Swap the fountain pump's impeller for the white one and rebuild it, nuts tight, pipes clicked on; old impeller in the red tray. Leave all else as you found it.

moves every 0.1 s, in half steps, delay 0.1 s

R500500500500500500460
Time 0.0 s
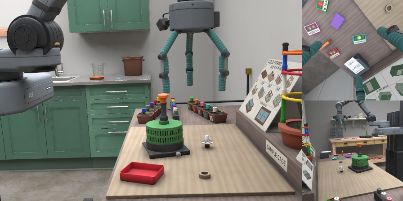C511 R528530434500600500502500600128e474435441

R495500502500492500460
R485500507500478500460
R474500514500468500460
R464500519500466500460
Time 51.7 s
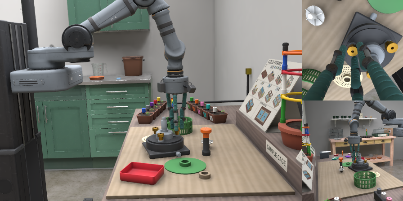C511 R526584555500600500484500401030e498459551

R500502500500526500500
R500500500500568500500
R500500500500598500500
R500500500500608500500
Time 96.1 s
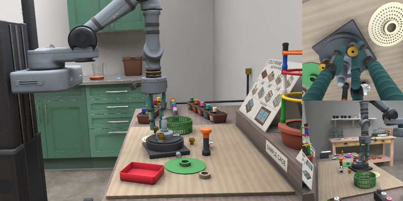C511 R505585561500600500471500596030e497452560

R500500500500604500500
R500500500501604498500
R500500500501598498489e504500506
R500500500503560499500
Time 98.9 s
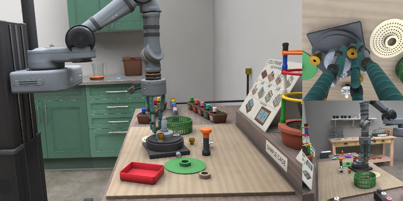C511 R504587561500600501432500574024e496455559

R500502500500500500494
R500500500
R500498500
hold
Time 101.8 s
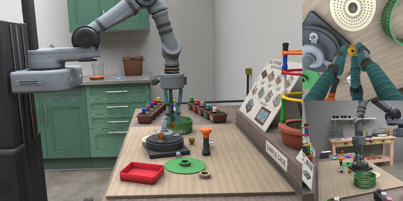C511 R525585580499600500489500599024e499456574

R549574541501538498500
R535572527501530498500
R518560515
R507538505
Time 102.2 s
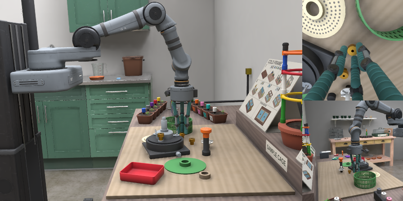C511 R534600588499600500513501599025e506473582

hold
R505522504
hold
hold
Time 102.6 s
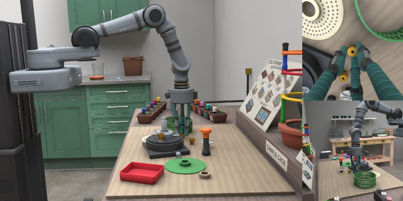C511 R534601588500600499513501599024e507476582

R505512504
R505504504501498498510
R505502504501498498508
hold
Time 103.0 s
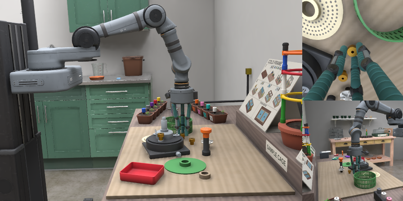C511 R535601588500600499513501599027e507476582

hold
R499494497
R499476497
R498452495
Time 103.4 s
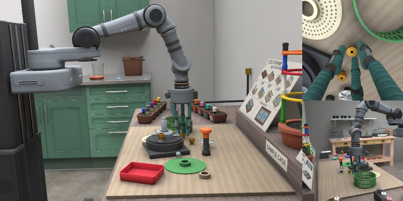C511 R535600588501600500513500599032e507475582

R490426481
R481410464500498500500
R471412445
R465422430501496503500
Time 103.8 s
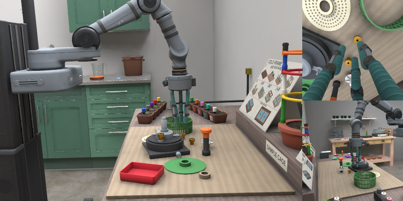C511 R532583583502600500512500599032e502462578

R459434419
R455444412499496502500
R452454409499496502500
R451464406499496502500
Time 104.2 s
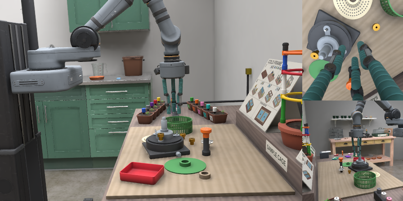C511 R523569565502600500509499600032e492447565

R450476402
R451488404499498502500
R459506419499496502500
R469526444
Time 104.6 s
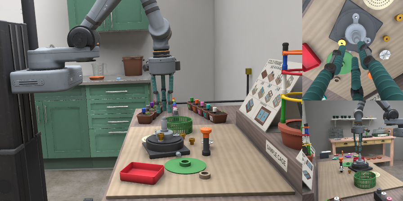C511 R512565545502600501507499600032e484439550

R485548471499498502500
R496562492497496501500
R501562498
R500552500
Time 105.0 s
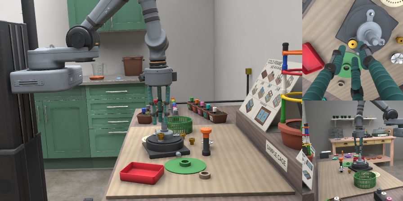C511 R509576539501600500504500600032e490445543

R500530500
hold
R499498502500500500500
hold
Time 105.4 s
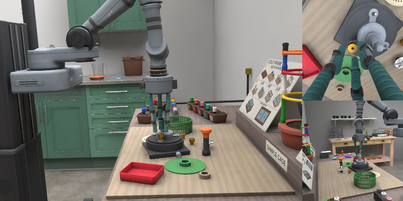C511 R509581539501600500504500600032e495450543

R500500500
R501502498
R500514500
R500524500500500500484
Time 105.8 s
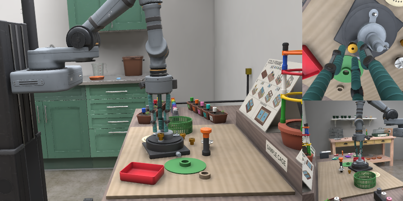C511 R509582539500600500504500600032e495450543

R502520501
hold
R500502500
R500500500
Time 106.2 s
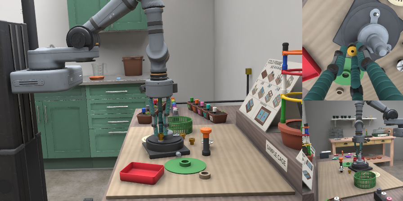C511 R509585539500600500504500600025e497454542

hold
hold
R500500500500500500490
hold
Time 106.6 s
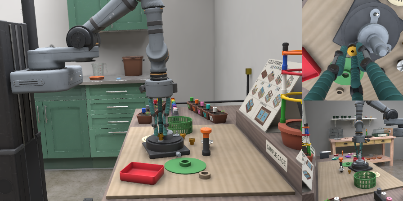C511 R509585539500600500504500600024e497454542

hold
R500500500500480500500
R500498500500456500500
R500498500500432500500
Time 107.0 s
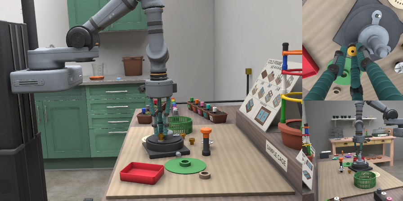C511 R509585539500600500494500600024e497454542

R500498500500412500500
R500498500500404500500
R500498500500402500500
R500498500500400500500
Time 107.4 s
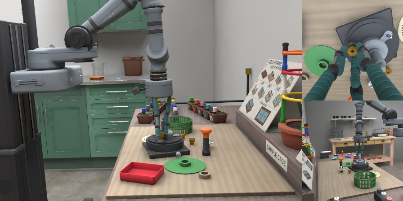C511 R509585539500600500435500576024e497454542

R500498500500400500500
R500498500500402500500
R500498500500402500500
R500498500500402500500
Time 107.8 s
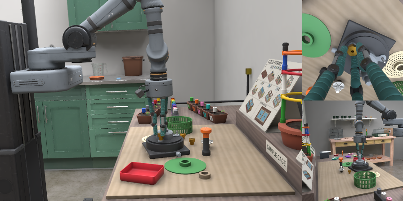C511 R509585539500600500401500511024e496454541

R500498500500402500500
R500498500500402500500
R500498500500402500500
R500498500500402500500
